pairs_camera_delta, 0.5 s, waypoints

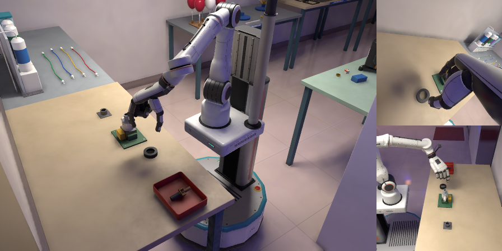R -175 0 1271, -5 89 46, -97 -15 20, 56, tips 21 14 177, 21 119 178, 9 62 106, -14 57 94, -31 55 84. Base. Camera 866, 1 -82 -57

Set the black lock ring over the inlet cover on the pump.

position x=+14 y=+57 z=+12 rotation rx=+7.6 ry=-9.5 rz=-8.4 grip=-1 thumb thumb_x=+0 thumb_y=+0 thumb_z=+0 index index_x=+0 index_y=+0 index_z=+0 middle middle_x=+0 middle_y=+0 middle_z=+0 ring ring_x=+0 ring_y=+0 ring_z=-1 little little_x=+0 little_y=+0 little_z=+0 | base forward=+0 left=+0 turn_left=+0.0
